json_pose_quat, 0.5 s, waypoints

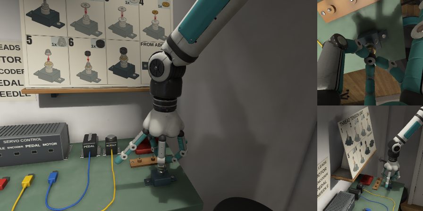R 333 480 70, -1 -1 -100, -76 -65 1, 18, tips 0 -17 133, 109 -35 133, 10 14 133, -10 14 133, -111 -36 131. Camera -93 435 368, 94 13 -31, 16 -99 5
{"arm": {"position": [0.333, 0.480, 0.070], "rotation": [0.004, 0.909, -0.416, -0.001], "gripper": 0.018, "thumb": [0.000, -0.017, 0.133], "index": [0.109, -0.035, 0.133], "middle": [0.010, 0.014, 0.133], "ring": [-0.010, 0.014, 0.133], "little": [-0.111, -0.036, 0.131]}}

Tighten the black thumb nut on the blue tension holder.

{"arm": {"position": [0.333, 0.479, 0.070], "rotation": [0.003, 0.605, -0.796, -0.001], "gripper": 0.001, "thumb": [0.000, -0.008, 0.126], "index": [0.102, -0.033, 0.139], "middle": [0.004, 0.006, 0.127], "ring": [-0.005, 0.007, 0.127], "little": [-0.102, -0.033, 0.138]}}
